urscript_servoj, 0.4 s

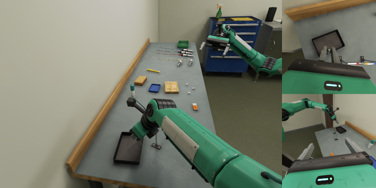R joints 59 21 -33 88 -67 83 -54, 601 -12 300, -25 92 -30, 95 29 11, 110. L joints -32 94 24 108 -109 52 35, 577 564 124, 56 8 -82, 13 -99 0, 16. Torso joints 620. Camera 194 848 608, 65 -55 -53, -67 -74 -5
servoj([1.0321, 0.3655, -0.5787, 1.5393, -1.1671, 1.4405, -0.9446]) # right
rq_move(0) # right
servoj([-0.5542, 1.6355, 0.4263, 1.8792, -1.8976, 0.9080, 0.6100]) # left
rq_move(217) # left
set_torso([0.620])

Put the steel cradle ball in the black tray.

servoj([1.0341, 0.3658, -0.5780, 1.5417, -1.1663, 1.4405, -0.9411]) # right
servoj([-0.8198, 1.8359, 0.4025, 1.7398, -1.9538, 0.6078, 0.8256]) # left
rq_move(255) # left
set_torso([0.619])
